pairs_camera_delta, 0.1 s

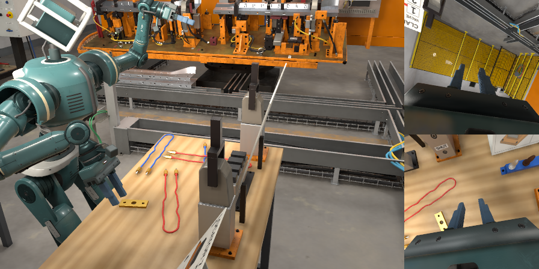R -233 173 1015, 44 86 26, -30 41 -86, 32. L -46 -488 1591, 94 34 5, 6 -31 95, 32. Base. Camera 739, -2 -90 -43

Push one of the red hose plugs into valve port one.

R: rotation rx=+0.0 ry=+0.0 rz=+0.0 | L: position x=+2 y=+3 z=+1 rotation rx=+0.0 ry=-0.2 rz=+0.5 | base forward=+0 left=+0 turn_left=+0.0
